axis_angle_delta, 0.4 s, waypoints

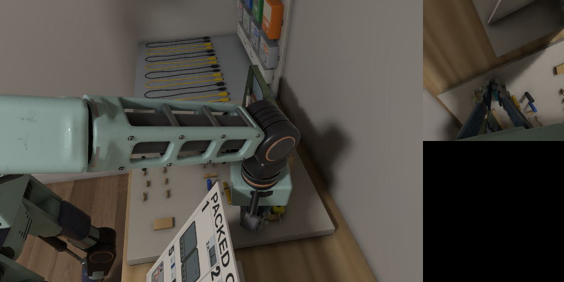R 566 -141 61, 2 13 -99, -99 17 0, 11. Base. Camera 449 -481 618, 8 73 -68, 99 -15 -4

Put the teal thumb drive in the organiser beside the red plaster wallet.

position: -0.2 2.0 2.9; rotation: -0.38 -0.15 0.91 25.4; gripper: 0.8
base: 0.0 0.0 0.0
